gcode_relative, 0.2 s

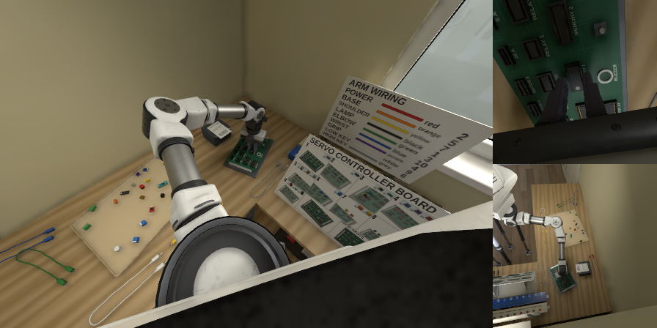R 761 -191 50, 0 0 -100, -64 -77 0, 20. Base. Head -15 55. Camera 240 -19 687, 55 -15 -82, -26 -97 0

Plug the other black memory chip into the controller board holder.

G91 G1 X-1.8 Y15.3 Z12.9 A-0.1 B0.0 C-1.5 S20.3
